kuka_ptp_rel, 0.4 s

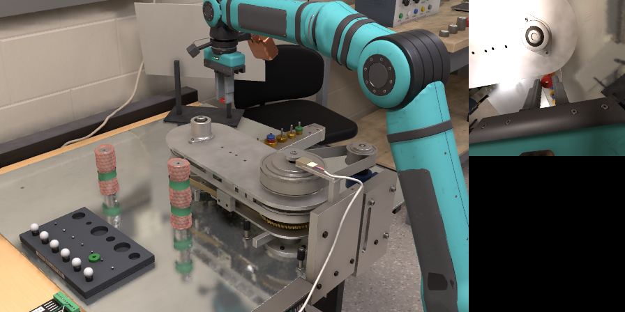R joints 70 21 73 0 86 84, 333 -762 239, 0 1 -100, 43 -90 0, 23. Base. Camera 638 534 730, -22 -87 -45, -97 25 0

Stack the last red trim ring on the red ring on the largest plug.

PTP_REL {A1 2.09, A2 1.02, A3 7.08, A4 -0.03, A5 -8.10, A6 -2.09}
GRIP(0.0)
